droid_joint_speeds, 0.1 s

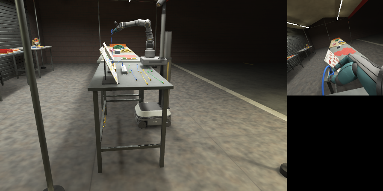R joints 104 -19 92 100 129 -48 -26, 528 -169 1243, 79 -36 -49, -40 -92 4, 3, tips 13 28 104, 14 49 105, 5 37 54. Torso joints 576. Base. Camera 526 2427 1203, -15 -94 -31, -99 15 2

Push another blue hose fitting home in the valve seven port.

[-1.33, -0.40, -1.78, 0.81, 0.79, 1.07, -1.23, 1.00, 0.000, 0.000, 0.000, 0.000, 0.000, 0.000, 0.000, 0.000, 0.000, 0.001, 0.000, 0.000, 0.00]
